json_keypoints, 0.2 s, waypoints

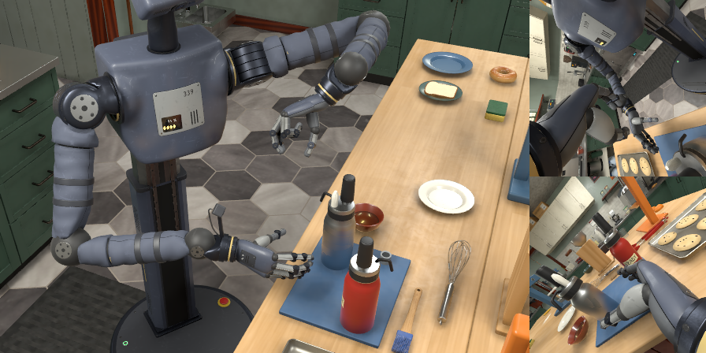R 484 122 126, -3 98 -17, 100 3 0, 96, tips 15 -9 124, 21 102 126, 4 103 125, -13 103 121, -28 101 104. L 388 174 326, 33 -31 -89, 69 73 0, 45, tips 15 -17 124, 24 -76 125, 6 -77 126, -10 -40 66, -21 -39 59. Base. Camera 1365 -476 1106, -70 41 -59, 50 87 1
{"right": {"points": [488.2, 3.9, 146.6, 426.0, 120.0, 126.1, 541.9, 124.0, 125.6], "thumb": [15.2, -9.2, 124.0], "index": [21.0, 101.6, 125.6], "middle": [4.1, 103.0, 125.4], "ring": [-12.9, 103.5, 121.5], "little": [-27.7, 101.3, 103.9]}, "left": {"points": [348.2, 212.1, 432.5, 410.5, 198.0, 325.8, 366.1, 150.9, 325.8], "thumb": [14.9, -17.0, 124.4], "index": [23.6, -76.4, 125.0], "middle": [6.2, -77.1, 125.6], "ring": [-9.6, -40.0, 65.9], "little": [-21.2, -38.7, 59.5]}, "base": [0.0, 0.0, 0.000]}

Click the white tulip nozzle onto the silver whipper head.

{"done": true}
